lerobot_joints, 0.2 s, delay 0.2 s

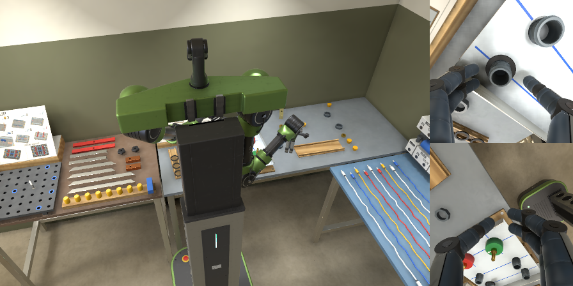R joints 69 -11 135 25 -91 147, 242 -507 201, 0 0 -100, -88 47 0, 18, tips 0 -18 145, 12 17 147, -12 17 146. L joints -36 39 48 39 -97 75, 519 -180 91, 0 -1 -100, -79 -62 0, 61, tips 0 40 145, 12 -38 147, -12 -38 147. Torso joints 718. Base. Camera -907 151 1423, 72 -15 -68, -23 -97 -2
{"right_j1.pos": 69.0, "right_j2.pos": -11.2, "right_j3.pos": 135.3, "right_j4.pos": 24.9, "right_j5.pos": -91.4, "right_j6.pos": 147.2, "right_grip.pos": 14, "right_thumb_x.pos": 0.0, "right_thumb_y.pos": -18.0, "right_thumb_z.pos": 145.3, "right_index_x.pos": 11.5, "right_index_y.pos": 16.7, "right_index_z.pos": 146.5, "right_middle_x.pos": -11.5, "right_middle_y.pos": 16.8, "right_middle_z.pos": 146.0, "left_j1.pos": -35.8, "left_j2.pos": 39.1, "left_j3.pos": 47.7, "left_j4.pos": 38.7, "left_j5.pos": -97.4, "left_j6.pos": 75.2, "left_grip.pos": 48, "left_thumb_x.pos": 0.0, "left_thumb_y.pos": 39.6, "left_thumb_z.pos": 145.4, "left_index_x.pos": 11.5, "left_index_y.pos": -38.4, "left_index_z.pos": 146.9, "left_middle_x.pos": -11.5, "left_middle_y.pos": -38.1, "left_middle_z.pos": 146.5, "t1.pos": 717.7, "forward.pos": 0.0, "left.pos": 0.0, "turn_left.pos": 0.0}

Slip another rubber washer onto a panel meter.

{"right_j1.pos": 69.0, "right_j2.pos": -11.3, "right_j3.pos": 135.4, "right_j4.pos": 24.9, "right_j5.pos": -91.4, "right_j6.pos": 147.2, "right_grip.pos": 14, "right_thumb_x.pos": 0.0, "right_thumb_y.pos": -17.7, "right_thumb_z.pos": 145.3, "right_index_x.pos": 11.5, "right_index_y.pos": 17.3, "right_index_z.pos": 146.4, "right_middle_x.pos": -11.5, "right_middle_y.pos": 16.6, "right_middle_z.pos": 146.0, "left_j1.pos": -30.7, "left_j2.pos": 19.4, "left_j3.pos": 84.7, "left_j4.pos": 41.2, "left_j5.pos": -103.3, "left_j6.pos": 95.3, "left_grip.pos": 51, "left_thumb_x.pos": 0.0, "left_thumb_y.pos": 40.7, "left_thumb_z.pos": 145.3, "left_index_x.pos": 11.5, "left_index_y.pos": -39.9, "left_index_z.pos": 146.9, "left_middle_x.pos": -11.5, "left_middle_y.pos": -39.5, "left_middle_z.pos": 146.5, "t1.pos": 717.7, "forward.pos": 0.0, "left.pos": 0.1, "turn_left.pos": 0.0}
